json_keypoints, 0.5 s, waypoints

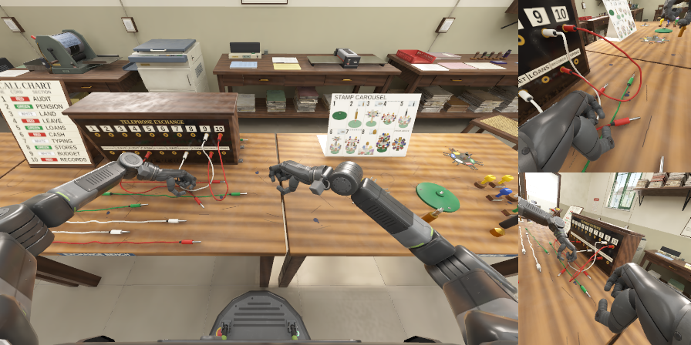R 447 -51 154, 2 53 -85, 76 54 36, 7, tips 18 31 106, 18 63 108, 7 44 74, -10 40 66, -21 39 59. L 503 288 38, -33 -39 -86, -76 65 0, 7, tips 18 -31 106, 18 -63 108, 7 -44 74, -10 -40 66, -22 -39 60. Base. Head 0 46. Camera 84 1 610, 68 0 -73, 0 -100 0
{"right": {"points": [444.8, -114.3, 256.2, 436.9, -58.1, 149.7, 457.6, -43.5, 159.3], "thumb": [17.6, 30.9, 106.3], "index": [17.9, 62.6, 107.7], "middle": [6.6, 43.6, 73.9], "ring": [-9.7, 40.4, 66.3], "little": [-21.4, 38.7, 59.3]}, "left": {"points": [542.6, 335.0, 140.7, 492.3, 296.8, 37.7, 512.9, 279.3, 37.7], "thumb": [17.7, -31.3, 106.3], "index": [17.9, -62.9, 107.7], "middle": [6.5, -43.7, 74.4], "ring": [-10.0, -40.0, 66.1], "little": [-21.5, -38.8, 59.9]}, "base": [0.0, 0.0, 0.000], "head": [0.001, 0.800]}

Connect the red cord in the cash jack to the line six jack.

{"right": {"points": [445.2, -114.3, 255.9, 437.2, -58.2, 149.2, 458.1, -43.5, 158.9], "thumb": [17.7, 30.6, 106.4], "index": [18.0, 62.7, 107.5], "middle": [6.6, 43.6, 74.1], "ring": [-9.7, 40.4, 66.4], "little": [-21.0, 38.8, 58.7]}, "left": {"points": [537.3, 317.2, 110.0, 489.4, 278.9, 6.2, 506.4, 264.3, 6.2], "thumb": [17.7, -33.8, 105.3], "index": [17.9, -60.4, 106.7], "middle": [6.5, -43.7, 73.5], "ring": [-10.1, -40.2, 65.5], "little": [-21.0, -38.8, 58.9]}, "base": [0.0, 0.2, 0.000]}
